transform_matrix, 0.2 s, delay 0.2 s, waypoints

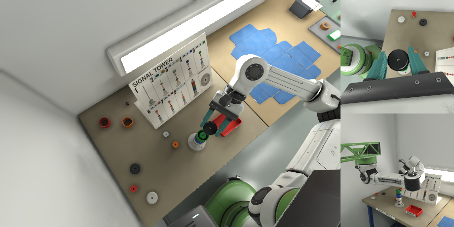R 602 -76 292, -14 69 -71, 98 20 -1, 49. Base. Camera 602 138 860, 22 -25 -94, -70 -72 2
matrix: -0.139 0.980 -0.145 0.602 0.699 0.200 0.687 -0.076 0.702 -0.006 -0.712 0.292; gripper: 0.049
base: 0.000 0.000 0.000

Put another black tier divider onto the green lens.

matrix: -0.143 0.979 -0.143 0.602 0.695 0.202 0.690 -0.076 0.705 0.000 -0.710 0.262; gripper: 0.044
